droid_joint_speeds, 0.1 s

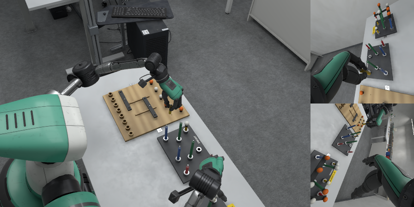R joints -1 114 39 103 121 -64 -57, 540 -309 329, 46 -27 -84, 31 94 -14, 96, tips 15 -12 123, 21 106 124, 4 106 125, -13 107 122, -28 104 102. L joints 99 39 -62 86 94 -79 -15, 598 100 216, -1 0 -100, -49 87 1, 3, tips 15 -36 124, 23 -54 125, 6 -55 125, -10 -43 56, -22 -42 51. Torso joints 150. Base. Camera 180 -571 1211, 29 56 -78, 89 -45 1

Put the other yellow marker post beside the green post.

[-0.02, -0.01, -0.02, 0.01, -0.01, 0.03, 0.00, 0.00, 0.000, 0.000, 0.000, 0.000, 0.000, 0.000, 0.000, 0.000, 0.000, 0.000, 0.000, 0.000, 0.000, 0.000, 0.000, 0.28, -0.76, -0.27, -0.84, -0.07, 0.13, -0.05, 1.00, 0.000, 0.000, 0.000, 0.000, 0.000, 0.000, 0.000, 0.000, 0.000, 0.000, 0.000, 0.000, 0.000, 0.000, 0.000, 0.009, 0.000, 0.000, 0.00]
